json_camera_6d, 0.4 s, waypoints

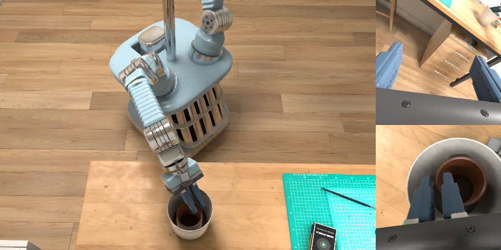R 23 216 956, 40 84 36, -81 51 -30, 16. L 384 -497 1296, -2 98 -21, -92 -10 -38, 94. Camera 1043, 0 -53 -85
{"right": {"position": [0.023, 0.216, 0.956], "rotation": [0.430, 0.169, -0.887, -0.809, 0.508, -0.296], "gripper": 0.016}, "left": {"position": [0.384, -0.497, 1.296], "rotation": [0.394, -0.187, -0.900, -0.919, -0.100, -0.382], "gripper": 0.094}}

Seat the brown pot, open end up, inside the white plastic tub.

{"right": {"position": [-0.007, 0.143, 0.913], "rotation": [0.393, 0.099, -0.914, -0.809, 0.510, -0.293], "gripper": 0.056}, "left": {"position": [0.384, -0.497, 1.296], "rotation": [0.394, -0.188, -0.900, -0.919, -0.100, -0.381], "gripper": 0.094}}
